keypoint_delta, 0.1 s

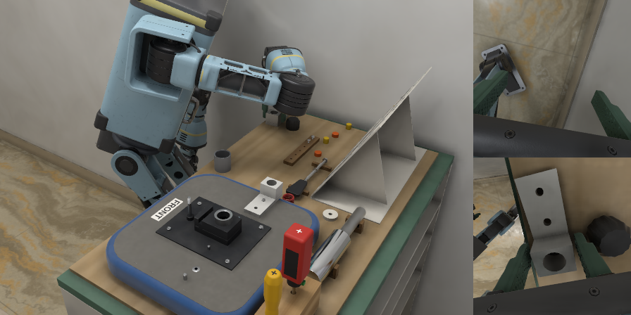R 126 770 1465, 0 100 0, 88 0 -48, 56. L -213 1308 1720, -4 100 9, 56 -6 83, 110. Base. Camera 1648, 0 54 84, 100 0 0

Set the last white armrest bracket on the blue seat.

R500502499501500500501500500 L500500500
